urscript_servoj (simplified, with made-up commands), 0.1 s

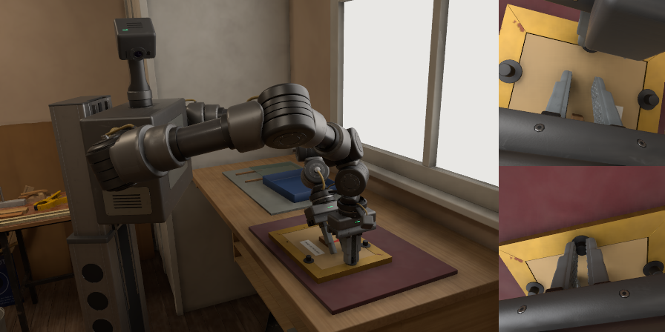R joints 107 13 -127 85 -58 19 46, 585 -161 44, 1 0 -100, -90 -43 -1, 13. L joints 91 4 -105 88 -43 -9 107, 562 -106 42, 25 -50 -83, -90 -44 0, 26. Torso joints 671. Base. Camera 414 -1068 556, -7 96 -28, 100 6 -5
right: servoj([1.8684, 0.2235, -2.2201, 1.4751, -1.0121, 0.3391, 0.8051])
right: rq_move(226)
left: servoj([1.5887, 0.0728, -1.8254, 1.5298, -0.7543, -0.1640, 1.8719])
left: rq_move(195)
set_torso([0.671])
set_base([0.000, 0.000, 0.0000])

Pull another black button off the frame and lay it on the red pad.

right: servoj([1.8684, 0.2217, -2.2228, 1.4596, -1.0127, 0.3515, 0.7935])
right: rq_move(254)
left: servoj([1.5666, 0.0534, -1.8411, 1.4906, -0.7488, -0.1537, 1.8550])
set_torso([0.670])
